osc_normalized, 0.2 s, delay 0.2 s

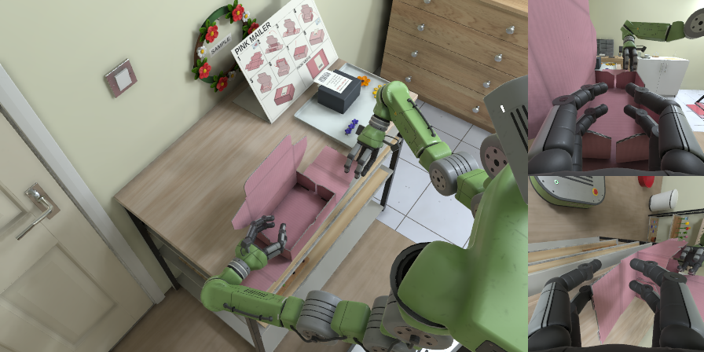R 456 -240 61, -1 67 -74, 0 74 67, 40, tips 18 -28 147, 18 28 146, -18 28 146, -18 -28 146. L 518 79 95, 1 -100 -5, -100 -1 0, 24, tips 19 20 147, 18 -20 146, -18 -20 147, -18 20 146. Base. Camera 71 532 1265, 41 -40 -82, -77 -63 -8

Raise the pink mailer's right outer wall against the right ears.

[0.007, 0.105, 0.152, 0.005, 0.053, 0.021, 0.36, 0.000, 0.000, 0.000, 0.000, 0.000, 0.000, 0.000, 0.000, 0.000, 0.000, 0.000, 0.000, 0.000, 0.000, 0.000, 0.000, 0.000, 0.000, 0.62, 0.000, 0.000, 0.000, 0.000, 0.000, 0.000, 0.000, 0.000, 0.000, 0.000, 0.000, 0.000, 0.000, 0.000, 0.000]
